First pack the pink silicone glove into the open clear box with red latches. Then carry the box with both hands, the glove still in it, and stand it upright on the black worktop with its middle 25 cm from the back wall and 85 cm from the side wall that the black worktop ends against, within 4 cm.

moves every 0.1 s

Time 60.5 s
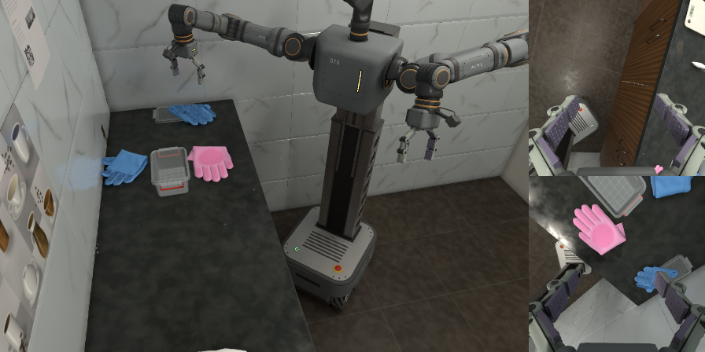C541 R431676587500600500415500553106e465653652 L603675468491591460417471453106e680620529

R501499501 L502499501
R501498501e501498501 L502498501
R502493502e500495500 L501493501e499493500
R502486501e499491499 L501487501e499485500
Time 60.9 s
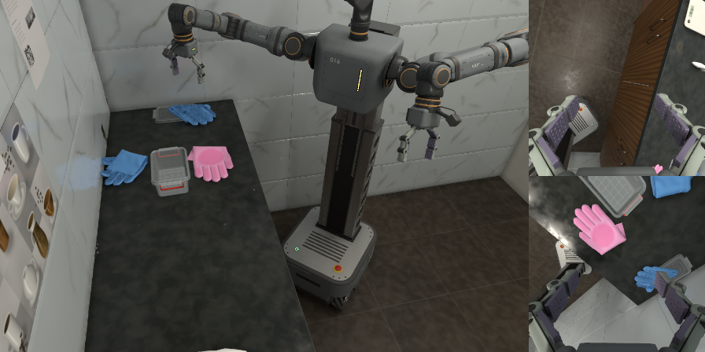C541 R431675587500600500415500553106e466652652 L603674468491591460417471453106e680620529

R502479501e500481500 L501479501e499478500
R501473501e502468502 L502473501e498471502
R501468501e508444507 L502468501e496464505
R501467502e508444506 L502468500e496464505
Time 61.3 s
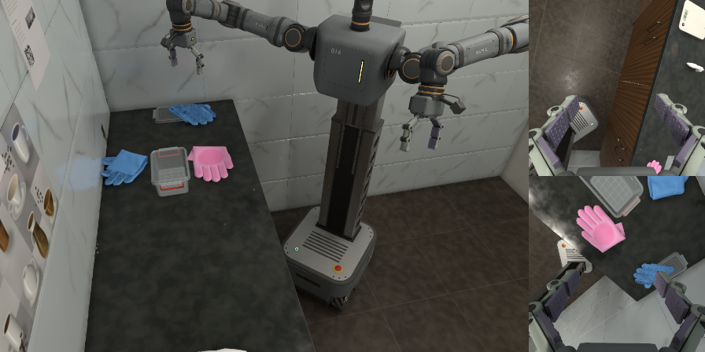C541 R430665587500600500415500553106e466640653 L603664468492591460417472453106e679610530

R502470502e505457503 L502471501e497469503
R502473501e501471501 L501474501e499473501
R501474500e500474500 L501475500e499474500
R501474500e500474500 L501474500e500474499
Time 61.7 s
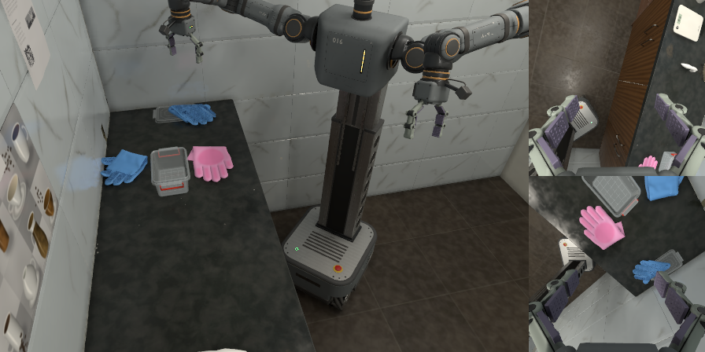C541 R431655587500600500415500553106e468626654 L603654468492591460417472453106e678599531

R501473501e500472500 L501473501e499473500
R502473501e500473500 L501473501e499473500
R502473502e500473500 L502473501e499473500
R502474502e500474500 L502474501e499474500
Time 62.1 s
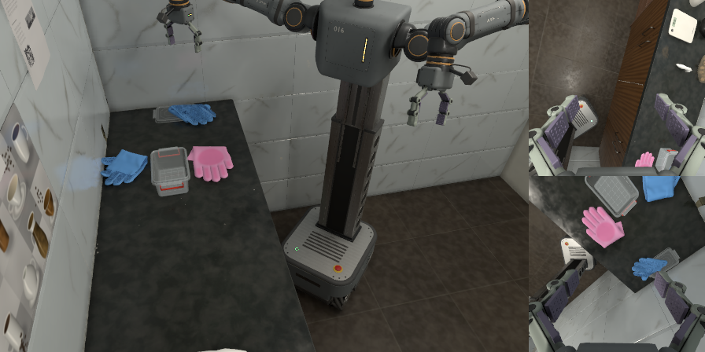C541 R431645587500600500415500553106e468617654 L603644468492591460417472453106e679590531

R501475501e500475500 L502475501e499475500
R501475501e500476500 L501476501e500475499
R501476501e498481499 L501476501e501477498
R501480501e492504494 L501480501e503483494
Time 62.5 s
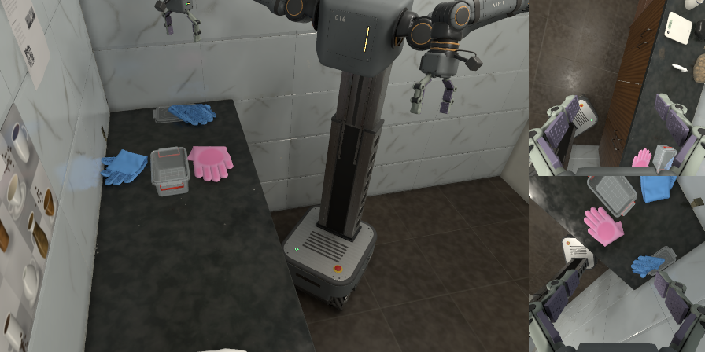C541 R431637587500600500415500553106e468608654 L603636468491591460417472453106e679581531

R502486501e492510493 L502486501e503489494
Re495509495
hold
R502499502
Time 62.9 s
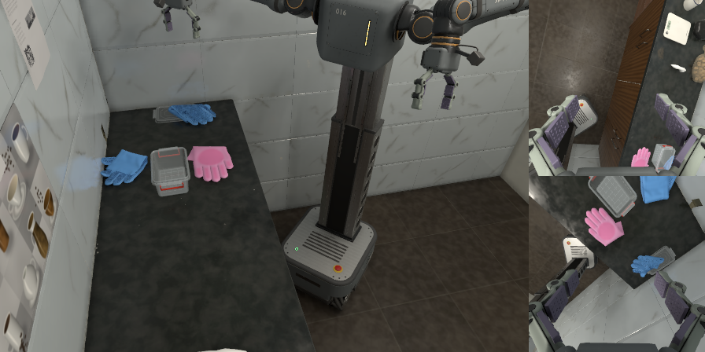C541 R431635586500600500415500553106e465611652 L603634468491591460417472453106e680579529

L502498501
hold
hold
hold
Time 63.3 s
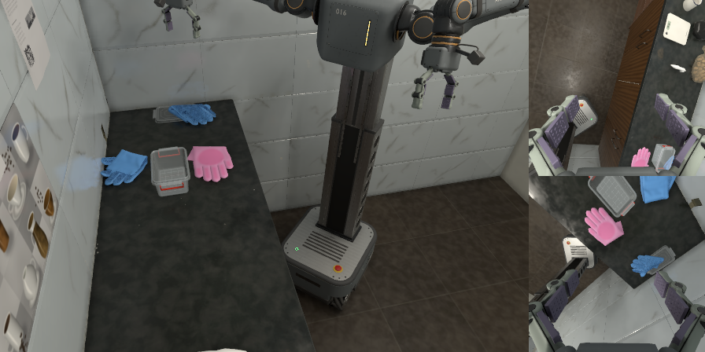C541 R431634587500600500415500553106e466610652 L603633468492591460417472453106e679578529

R500503500500498501500
R497511497500494502500
R494524492501489503500
R490538488502482505500
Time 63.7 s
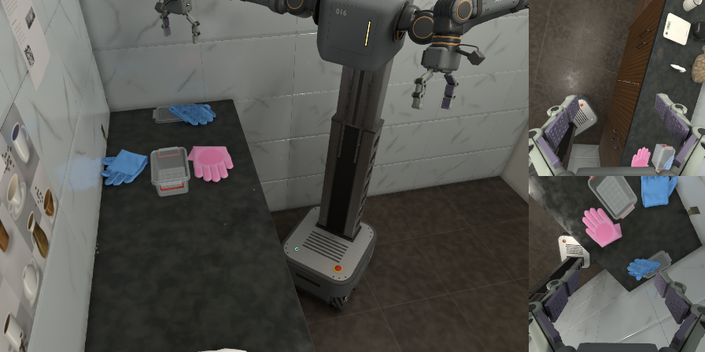C541 R429640585498600501411498545106e465613651 L603633468491591460417472453106e679578529

R487551484503476507500
R486563482504469508500
R488574481505463510500
R492582481506457511500
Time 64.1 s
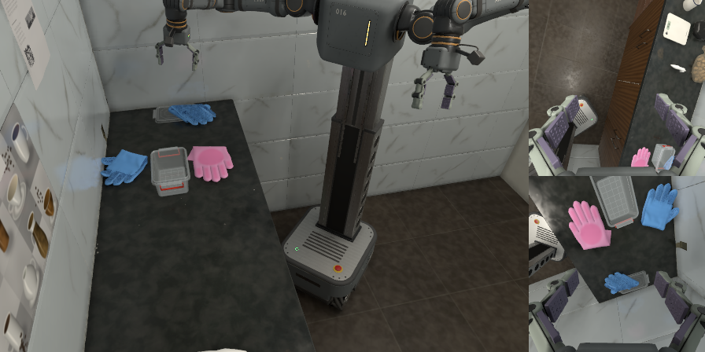C541 R424664578487599504401487507106e464624648 L603633468492591460417472453106e679578529

R496587483507452512500
R503589486508449512500
R510589489509446513500
R518586493510445514500
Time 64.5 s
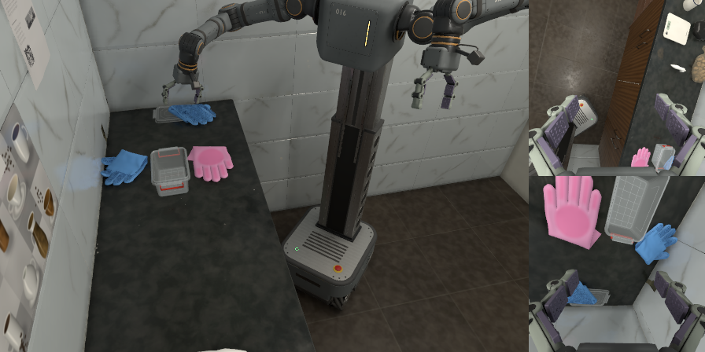C541 R424697573471596501420476445106e468642648 L603633468492591460417472453106e680578529

R525579498511444514500
R530570502512446514500
R534560505513449515500
R535550507513453515500
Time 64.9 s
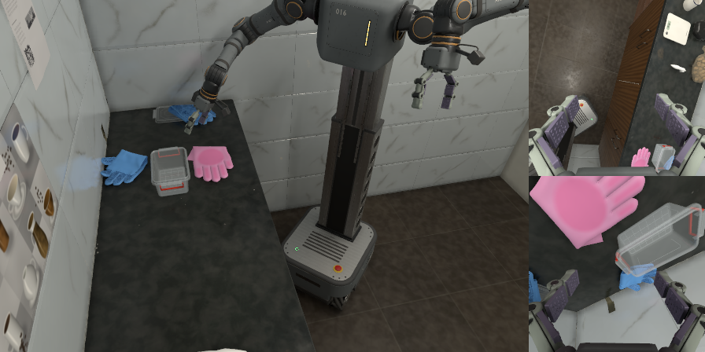C541 R435722573457590491476479405106e481658654 L603633468492591460417472453106e679578529

R535540509513457514500
R532531509512463512500
R529523509511469511500
R523516508508476509500
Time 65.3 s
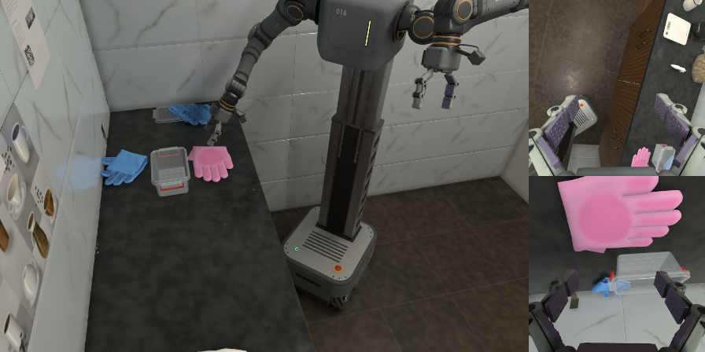C541 R446733576449584483523494403106e496666661 L603633468492591460417472453106e679578529

R517510507506482507500
R510505504504489504500
R505502502
R502500501
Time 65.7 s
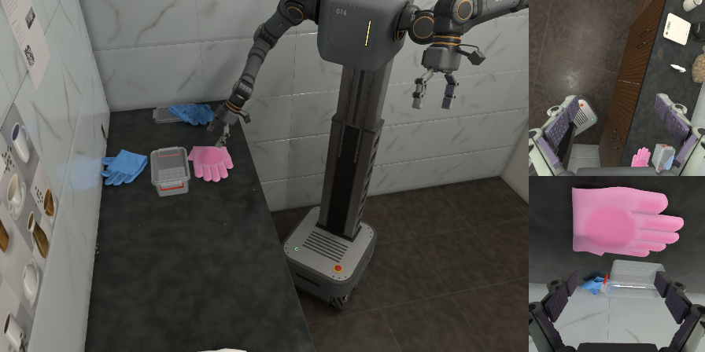C541 R449735577447583480536500407106e501667664 L603633468491591460417472453106e679578529

hold
hold
hold
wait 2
R501498502
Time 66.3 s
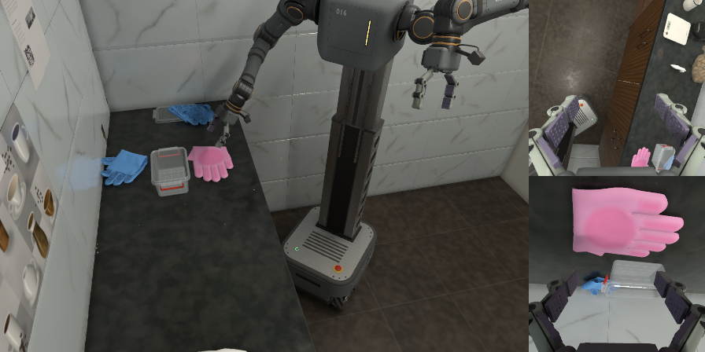C541 R449735577447583480536500407106e501667664 L603633468491591460417472453106e679578529

hold
hold
hold
R500507500500501500462
R500516499
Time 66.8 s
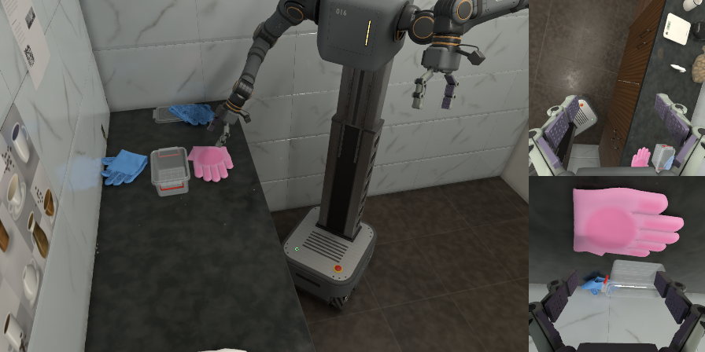C541 R449735578447583480536500407106e501667664 L603633468491591460417472453106e679578529

R500527498
R501532497499501501500
R502531498
R502527499
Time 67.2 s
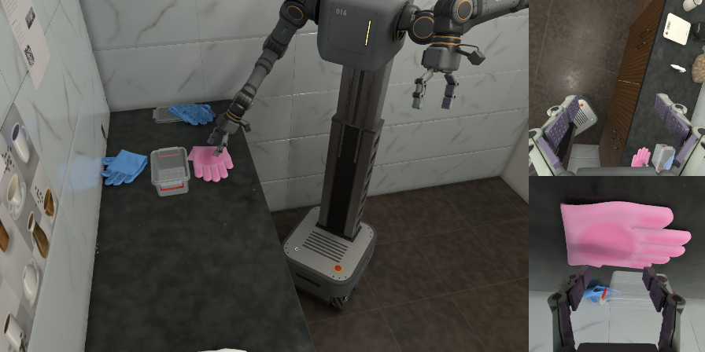C541 R449746577447582481534500406071e512676659 L603633468491591460417472453106e679578529

R501521500500501500500
R501518501
R500511501
hold
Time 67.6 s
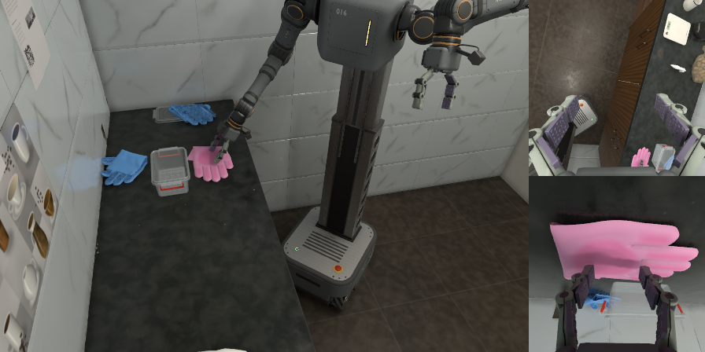C541 R450753576447583481533500406068e516680655 L603633468491591460417472453106e679578529

R500500501
hold
R501499502500500500460
R500499501500500500460
R500500501500500500460
